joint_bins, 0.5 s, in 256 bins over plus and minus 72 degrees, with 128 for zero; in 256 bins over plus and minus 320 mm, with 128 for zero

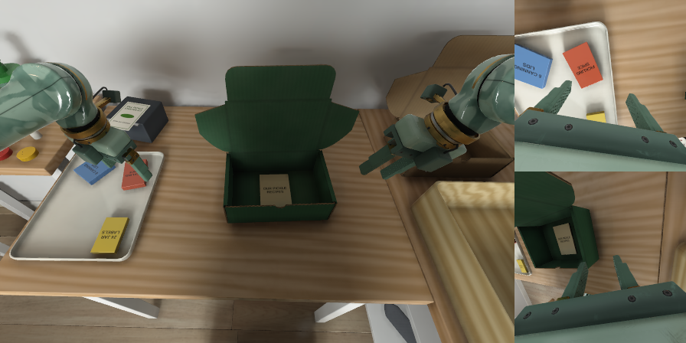R joints 105 68 -96 121 120 -77 69, 454 -233 140, 12 37 -92, 8 -93 -37, 45. L joints 70 56 -59 107 112 -115 60, 503 294 85, 8 -6 -99, -38 -92 2, 96. Torso joints 262. Base. Head 0 52. Camera 174 0 490, 62 0 -78, 0 -100 0

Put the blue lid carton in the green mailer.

128 128 128 128 128 128 128 104 114 132 150 90 120 145 56 222 128 128 128 128 128 128
